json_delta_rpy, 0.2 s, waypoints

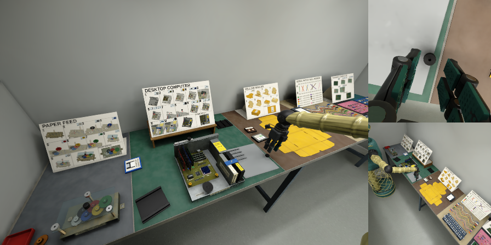R 653 -676 90, 1 0 -100, 8 -100 0, 37. Base. Head -10 35. Camera 137 -19 726, 81 -14 -58, -17 -98 0

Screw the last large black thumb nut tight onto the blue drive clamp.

{"arm": {"position": {"x": -1.0, "y": -0.7, "z": -25.3}, "rotation": {"roll": 0.1, "pitch": 0.3, "yaw": 0.0}}, "base": {"forward": -0.1, "left": 0.0, "turn_left": 0.0}, "head": {"pan": 0.1, "tilt": 0.0}}
